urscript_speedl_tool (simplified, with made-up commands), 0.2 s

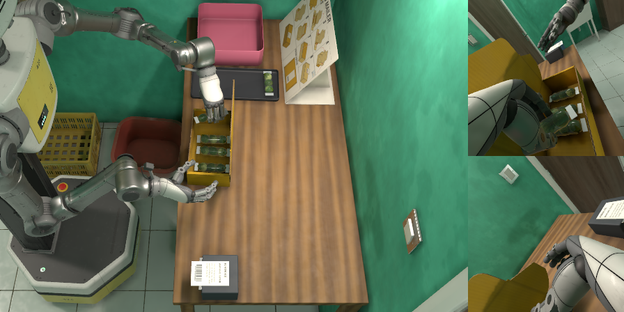R -44 1426 797, 63 22 74, 69 26 -67, 79, tips 11 3 134, 25 98 136, 7 98 136, -12 99 131. L -27 1497 1070, 4 99 -10, -36 11 93, 25, tips 15 -27 134, 25 -68 136, 7 -69 135, -12 -71 131. Base. Camera 2418, 3 85 52, 100 -4 0

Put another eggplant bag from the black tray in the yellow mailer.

right: speedl(in_tool([0.000, 0.000, 0.000, 0.00, 0.00, 0.00]), a=5)
right: rq_move(60)
right: set_thumb([0.000, 0.000, 0.000])
right: set_index([0.000, 0.000, 0.000])
right: set_middle([0.000, 0.000, 0.000])
right: set_ring([0.000, 0.000, 0.000])
left: speedl(in_tool([0.074, -0.204, 0.036, 0.02, 0.08, 0.73]), a=5)
left: rq_move(230)
left: set_thumb([0.000, 0.000, 0.000])
left: set_index([0.000, 0.000, 0.000])
left: set_middle([0.000, 0.000, 0.000])
left: set_ring([0.000, 0.000, 0.000])
set_base([0.000, 0.000, 0.00])
